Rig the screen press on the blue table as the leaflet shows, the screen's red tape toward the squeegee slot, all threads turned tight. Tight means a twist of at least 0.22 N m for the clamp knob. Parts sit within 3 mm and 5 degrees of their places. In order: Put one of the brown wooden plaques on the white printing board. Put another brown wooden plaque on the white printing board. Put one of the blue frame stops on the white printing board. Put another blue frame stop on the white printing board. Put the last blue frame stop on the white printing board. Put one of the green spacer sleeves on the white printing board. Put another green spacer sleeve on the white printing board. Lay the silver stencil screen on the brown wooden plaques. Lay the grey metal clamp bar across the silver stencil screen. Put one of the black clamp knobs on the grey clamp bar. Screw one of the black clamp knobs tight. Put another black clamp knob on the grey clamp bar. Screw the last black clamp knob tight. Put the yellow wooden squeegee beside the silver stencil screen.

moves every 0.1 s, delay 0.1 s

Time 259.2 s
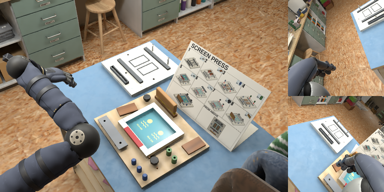C547 R416700445500600500560500580096t515488623i521606624m504606625r487607622l472604602e458669365 L329688503500600500440500420096t515512623i521394624m504394625r487393622l472396602e257689469

B500500565
B500500558
L502500500 B500500550
R502500499 B500500542
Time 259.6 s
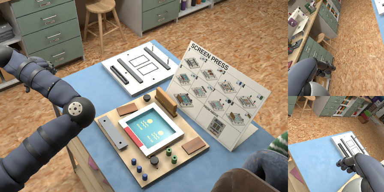C547 R395700460500600500542500591096t515488623i521606624m504606625r487607622l472604602e451669394 L298688499500600500458500409096t515512623i521394624m504394625r487393622l472396602e231689448

B500500532
B500500522
B500500511
R502500499 L502500500 B503500503
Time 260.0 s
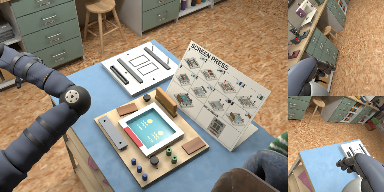C547 R387700464500600500535500594096t515488623i521606624m504606625r487607622l472604602e448669403 L287688496500600500464500407096t515512623i521394624m504394625r487393622l472396602e224689440

B512500499
L502500501 B524500499
B536500499
B546500500
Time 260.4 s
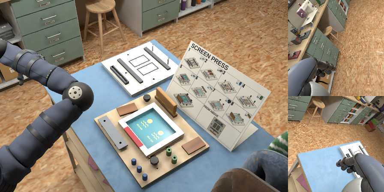C547 R391699472500600500535500593096t515488623i521606624m504606625r487607622l472604602e452669411 L291688504500600501464500407096t515512623i521394624m504394625r487393622l472396602e228689449

B554500500
B560500500
B564500500
B565500500
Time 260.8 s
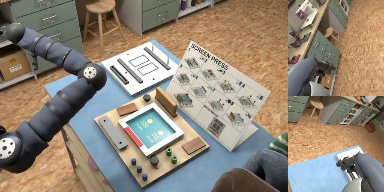C547 R399699493500600500535500594096t515488623i521606624m504606625r487607622l472604602e458669428 L299688525500600500464500407096t515512623i521394624m504394625r487393622l472396602e235689466

B563500500
B560500500
B554500500
B545500500
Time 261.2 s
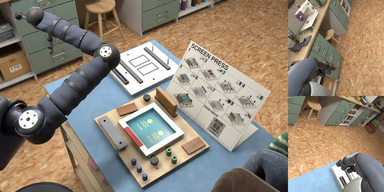C547 R409700519500600500535500594096t515488623i521606624m504606625r487607622l472604602e468669454 L309688551500600500464500407096t515512623i521394624m504394625r487393622l472396602e244689492

B535500500
B524500500
B511500500
B502500497
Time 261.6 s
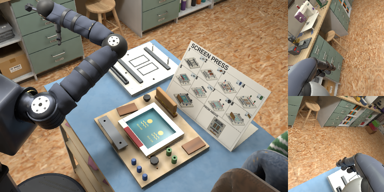C547 R414700532500600499535501594096t515488623i521606624m504606625r487607622l472604602e474669469 L314689564500600500464499407096t515512623i521394624m504394625r487393622l472396602e250689508

B499500492
B500500484
B500500476
L503501503 B500500468
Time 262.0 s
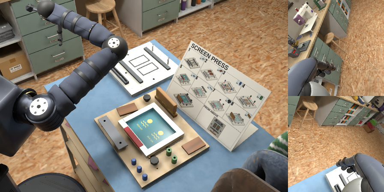C547 R418699529500600500539500592096t515488623i521606624m504606625r487607622l472604602e476669464 L320688565500600500460500408096t515512623i521394624m504394625r487393622l472396602e254689512

R502500500 B500500461
L501499498 B500500454
L501499498 B500500448
B500500443
